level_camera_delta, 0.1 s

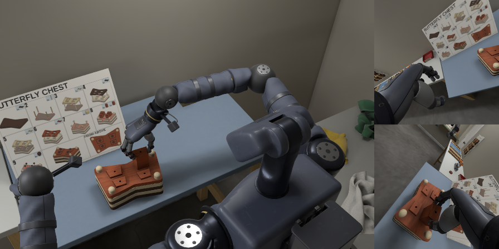R -148 1002 875, -1 100 1, -92 -1 -40, 42, tips 15 16 124, 24 72 125, 6 75 125, -10 43 56, -22 42 51. L -376 895 613, 0 100 0, 66 0 -75, 50, tips 15 -14 124, 23 -79 126, 6 -80 125, -10 -41 66, -21 -39 59. Base. Camera 1147, 1 71 71, 100 -1 0

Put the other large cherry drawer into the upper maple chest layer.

R500502500500500500485t501513498i499494499m500493498r500500500l500500500 L500500500500500500499t500500500i500500500m500500500r500500500l500500500 B500500500
